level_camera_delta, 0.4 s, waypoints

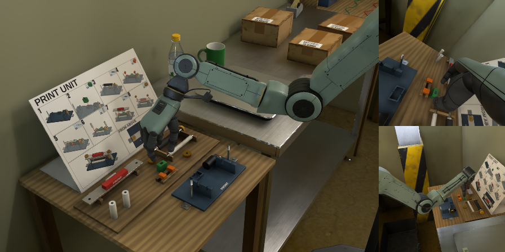R -94 774 1018, 0 100 0, -73 0 -68, 27, tips 20 24 148, 20 89 149, 8 52 90, -13 48 80. Base. Camera 813, -1 56 83, 100 2 0

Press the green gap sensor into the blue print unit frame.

R498512502500499500500t500500500i500500500m500501500r500500500
